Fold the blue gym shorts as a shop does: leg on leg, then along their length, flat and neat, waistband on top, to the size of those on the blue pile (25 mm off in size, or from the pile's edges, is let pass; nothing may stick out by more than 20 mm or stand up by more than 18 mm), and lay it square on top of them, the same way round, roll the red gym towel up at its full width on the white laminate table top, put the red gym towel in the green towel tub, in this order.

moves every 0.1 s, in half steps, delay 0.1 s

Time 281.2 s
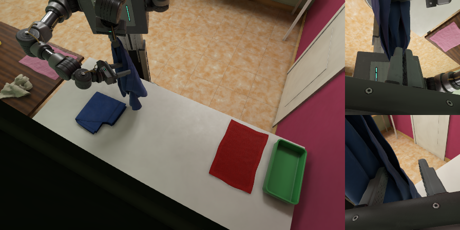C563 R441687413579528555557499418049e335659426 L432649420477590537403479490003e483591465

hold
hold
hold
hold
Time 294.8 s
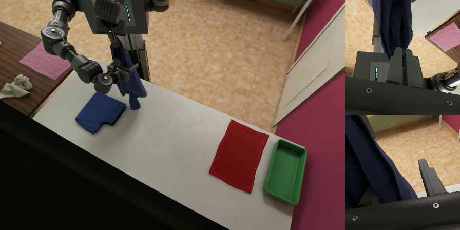C563 R447689423547529583587500451049e362656426 L432649420477590537403479490003e483591465

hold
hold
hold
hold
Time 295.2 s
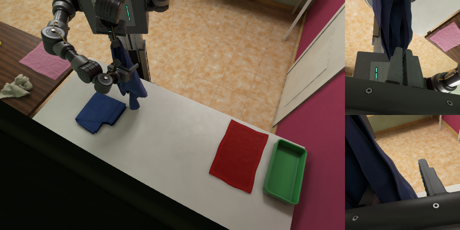C563 R447689423547529583587500451049e362656426 L432649420477590537403479490003e483591465

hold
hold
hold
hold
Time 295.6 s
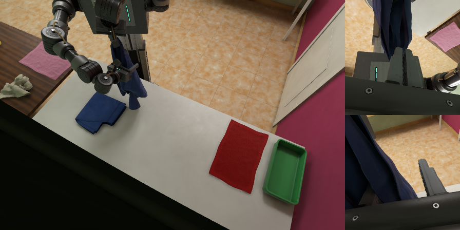C563 R447689423547529583587500451049e362656426 L432649420477590537403479490003e483591465

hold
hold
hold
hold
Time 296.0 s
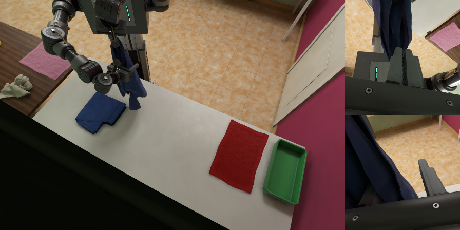C563 R447689423547529583587500451049e362656426 L432649420477590537403479490003e483591465

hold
R497500503500500500492
R495500504500500500484
R495500504
R495500504500500500479
R495500504
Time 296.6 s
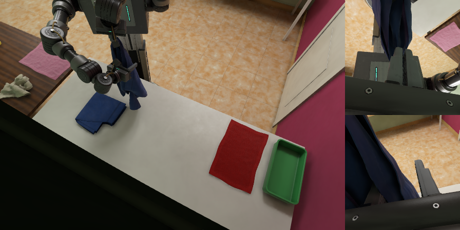C563 R446689424547529583587500451027e361656426 L432649420477590537403479490003e483591465

R495500504500500500492
hold
R495498504500500500492
R495498504
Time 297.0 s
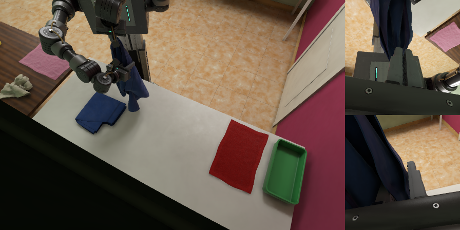C563 R445689425547529583587500451010e360656426 L432649420477590537403479490003e483591465

R495500504498500501495
R495500504
R495500504
hold
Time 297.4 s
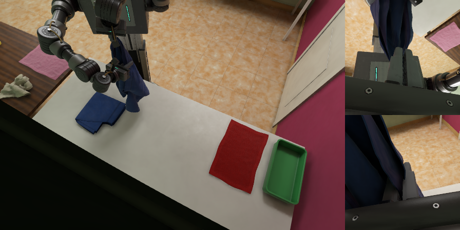C563 R444689425547530583587500451003e358655426 L432649420477590537403479490003e483591465

hold
hold
hold
hold
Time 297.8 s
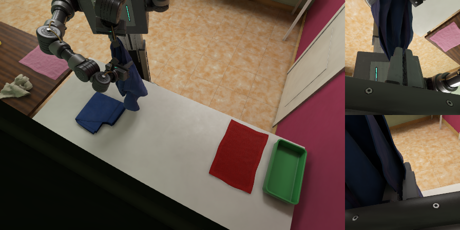C563 R444689425547530583587500451003e358655426 L432649420477590537403479490003e483591465

hold
hold
hold
hold
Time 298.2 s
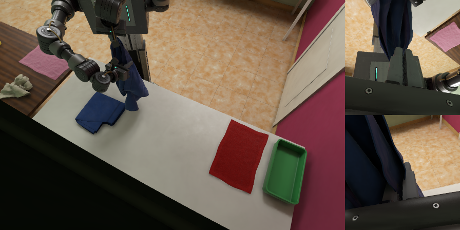C563 R444689425547530583587500451003e358655426 L432649420477590537403479491003e483591465

hold
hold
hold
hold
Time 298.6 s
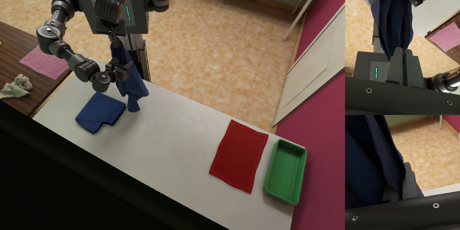C563 R444689425547530583587500451003e358655426 L432649420477590537403479490003e483591465

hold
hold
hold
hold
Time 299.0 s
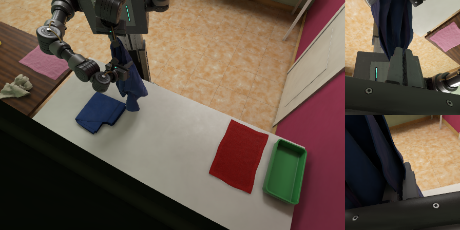C563 R444689425547530583587500451003e358655426 L432649420477590537403479490003e483591465

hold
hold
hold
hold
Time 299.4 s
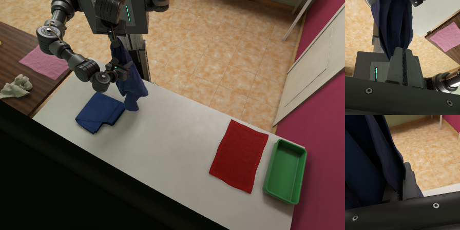C563 R444689425547530583587500451003e358655426 L432649420477590537403479490003e483591465

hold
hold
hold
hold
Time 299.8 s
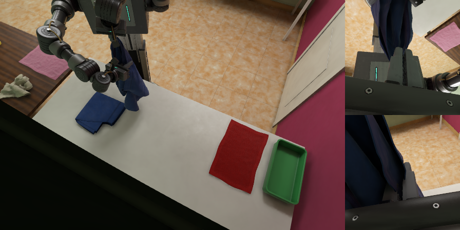C563 R444689425547530583587500451003e358655426 L432649420477590537403479490003e483591465

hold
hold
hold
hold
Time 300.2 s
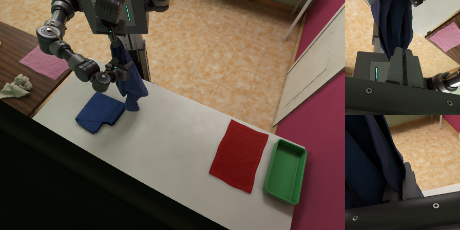C563 R444689425547530583587500451003e358655426 L432649420477590537403479490003e483591465

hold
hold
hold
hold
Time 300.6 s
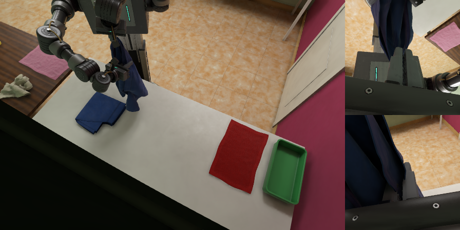C563 R444689425547530583587500451003e358655426 L432649420477590537403479490003e483591465

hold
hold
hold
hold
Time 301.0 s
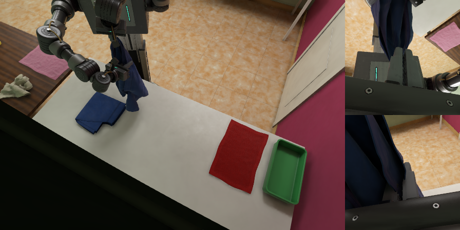C563 R444689425547530583587500451003e358655426 L432649420477590537403479490003e483591465

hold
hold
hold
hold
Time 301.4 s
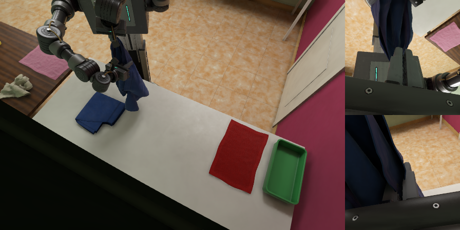C563 R444689425547530583587500451003e358655426 L432649420477590537403479490003e483591465

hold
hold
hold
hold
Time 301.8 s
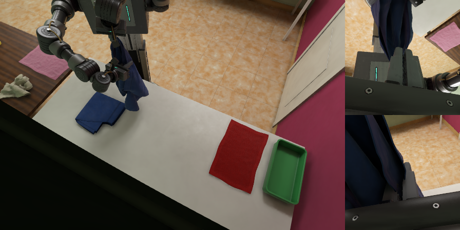C563 R444689425547530583587500451003e358655426 L432649420477590537403479490003e483591465

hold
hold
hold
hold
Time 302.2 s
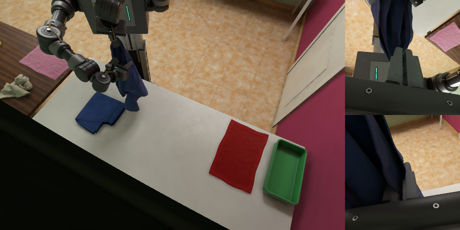C563 R444689425547530583587500451003e358655426 L432649420477590537403479490003e483591465

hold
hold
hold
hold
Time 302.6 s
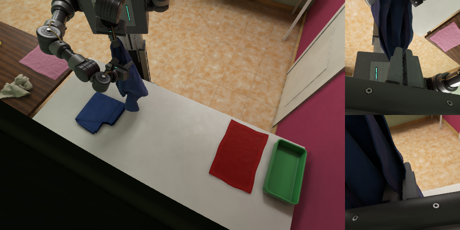C563 R444689425547530583587500451003e358655426 L432649420477590537403479490003e483591465

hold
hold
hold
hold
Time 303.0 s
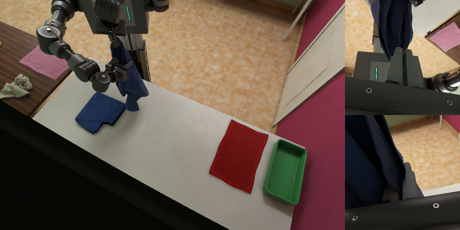C563 R444689425547530583587500451003e358655426 L432649420477590537403479490003e483591465

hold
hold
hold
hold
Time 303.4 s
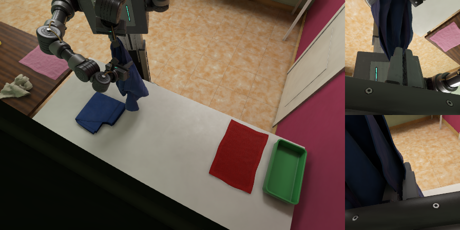C563 R444689425547530583587500451003e358655426 L432649420477590537403479490003e483591465

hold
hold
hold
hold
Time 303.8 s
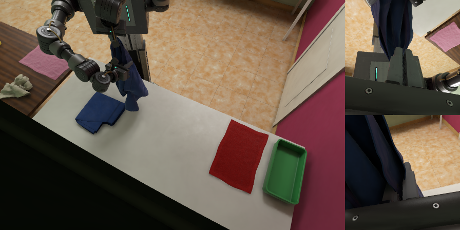C563 R444689425547530583587500451003e358655426 L432649420477590537403479490003e483591465

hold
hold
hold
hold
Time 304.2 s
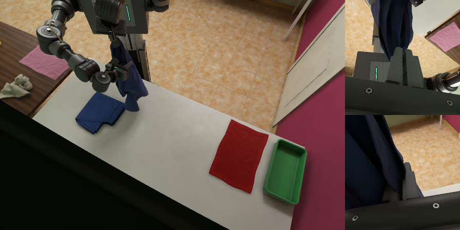C563 R444689425547530583587500451003e358655426 L432649420477590537403479490003e483591465

R487490501502506506500 L514498497503496501500
R475482501505512513500 L528498494505490502500
R468478500505514518500 L533500491507488502500
R468480500505514518500 L531502492506488500500
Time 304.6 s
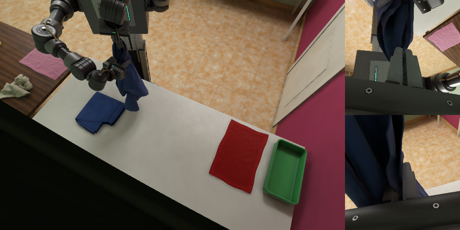C563 R441687425549531581584506446003e354654426 L436649419475589538403479486003e486591465

R468478500505514518500 L529502491504488500500
R468478502505514518500 L527502492505488502500
R470478501505514518500 L525504492505488502500
R470480499505516518500 L523504493506486500500
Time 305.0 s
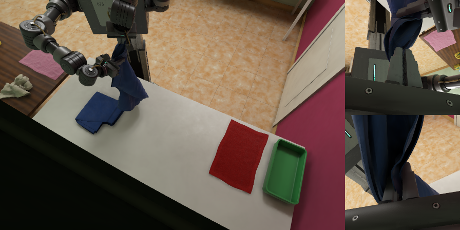C563 R434683425554535577576520438003e343647427 L442650417470587540405478476003e492593464

R471480498505516518500 L519504495506486500500
R470480501505514518500 L515502494507488502500
R470482501505514518500 L509504495505488502500
R470482501505514518500 L507504495504486500500
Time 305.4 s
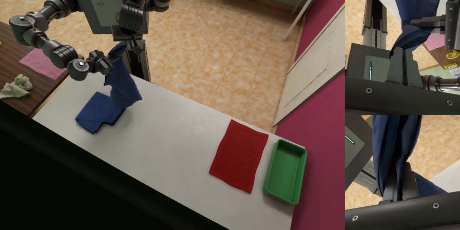C563 R428679425557540572565531431003e335643429 L445651416465585540408479466003e496595462

R474482499504514516500 L504506494504486500500
R475484501506514515500 L502506495507488502500
R475484501507514517500 L500508496507488502500
R472486500505516518500 L498510494506488500500
